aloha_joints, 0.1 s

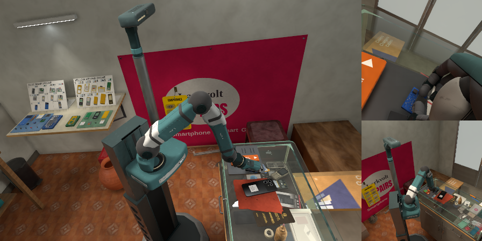R joints -41 45 121 -30 24, 444 367 1011, -4 28 -96, 93 37 7, 3, tips 17 32 107, 19 58 109, 6 43 74. Torso joints 838. Base. Camera 732 -439 2043, -55 57 -61, 78 61 -13
[-0.710, 0.791, 2.114, -0.527, 0.414, 0.03, 0.017, 0.032, 0.107, 0.019, 0.058, 0.109, 0.006, 0.043, 0.074, 0.838, 0.000, 0.000, 0.000]

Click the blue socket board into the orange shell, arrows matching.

[-0.703, 0.800, 2.122, -0.561, 0.479, 0.03, 0.017, 0.032, 0.106, 0.018, 0.057, 0.108, 0.006, 0.043, 0.072, 0.838, 0.000, 0.000, 0.000]
